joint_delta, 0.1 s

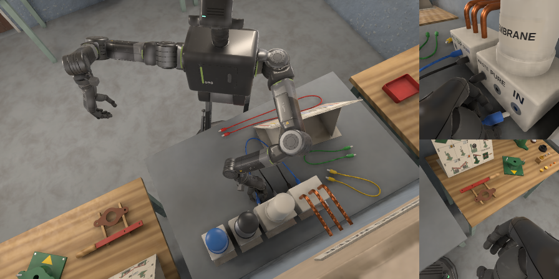R joints 129 98 -92 118 102 -104 57, 277 -410 1202, -22 42 -88, 84 -38 -39, 28, tips 15 25 124, 21 69 125, 4 68 125, -12 69 122, -28 71 110. L joints 83 21 -127 93 57 -96 -155, 467 239 855, 52 18 -84, 32 -95 -1, 16, tips 15 -25 124, 15 -69 125, 6 -44 74, -10 -40 66, -22 -39 60. Torso joints 370. Base. Camera 740 132 2089, -40 -13 -91, -17 98 -6

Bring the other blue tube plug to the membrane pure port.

R500499500500500500501501t500500500i500500500m500500500r500500500l500500500 L496499499494497505499499t500500500i500500500m500500500l500500500 B500500500
